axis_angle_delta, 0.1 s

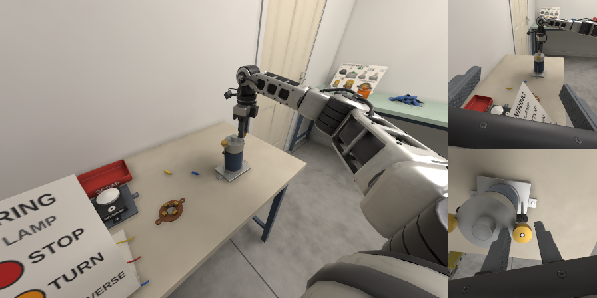R 542 -368 178, 0 0 -100, 53 -85 0, 34. L 331 315 444, 46 -87 -18, -87 -40 -29, 110. Base. Head -29 36. Camera 116 -43 478, 71 -39 -59, -49 -87 0

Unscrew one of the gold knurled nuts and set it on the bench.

right position: 0.0 0.0 0.0; rotation: 0.00 0.00 -1.00 29.5
left position: 0.0 0.0 0.0
base: 0.0 0.0 0.0
